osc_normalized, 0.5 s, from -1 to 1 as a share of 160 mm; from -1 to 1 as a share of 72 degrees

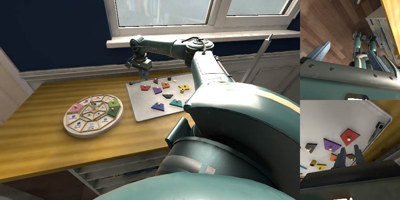R 505 -553 91, 1 -21 -98, 100 6 0, 25. L 276 311 424, 0 0 -100, 0 -100 0, 110. Base. Head -52 40. Camera 81 -67 446, 47 -60 -64, -79 -61 0

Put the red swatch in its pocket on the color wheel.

[-0.006, -0.015, -0.065, 0.000, 0.000, 0.000, 0.55, 0.000, 0.000, 0.000, 0.000, 0.000, 0.000, -1.00, 0.000, 0.000, 0.000, 0.000, 0.000]
